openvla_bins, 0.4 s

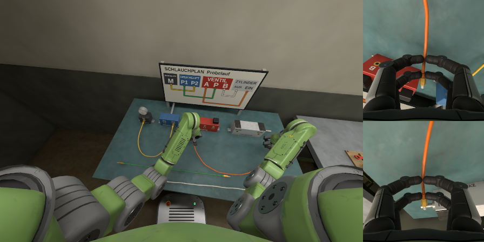R 551 154 750, 12 46 88, -90 -32 29, 1, tips 19 -10 131, 18 7 132, -18 10 130, -18 -10 130. L 72 100 790, 12 40 91, -97 23 3, 1, tips 19 10 131, 18 -7 131, -18 -10 130, -18 10 130. Base. Head 0 54. Camera 777, 0 -59 -81

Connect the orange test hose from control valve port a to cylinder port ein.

114 133 140 110 93 101 0 128 128 128 128 128 128 128 128 128 128 128 128 141 134 139 109 137 178 0 128 128 128 128 128 128 128 128 128 128 128 128 128 128 128 128 128
